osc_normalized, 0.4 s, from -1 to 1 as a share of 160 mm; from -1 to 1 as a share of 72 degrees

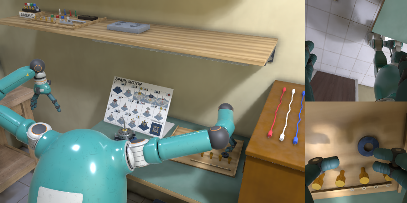R 430 -583 896, -1 -1 -100, -28 -96 2, 48, tips 0 -33 130, 12 32 130, -12 32 130. L 320 341 1095, 0 0 -100, 0 -100 0, 126, tips 0 75 145, 12 -74 147, -12 -74 147. Camera -834 -500 1815, 86 20 -46, 22 -98 0

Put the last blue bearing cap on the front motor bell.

[-0.014, -0.128, -0.125, 0.000, 0.000, 0.000, 0.23, 0.000, 0.000, 0.000, 0.000, 0.000, 0.000, 0.000, 0.000, 0.000, 0.000, 0.000, 0.000, 0.000, 0.000, 0.000, -1.00, 0.000, 0.000, 0.000, 0.000, 0.000, 0.000, 0.000, 0.000, 0.000]
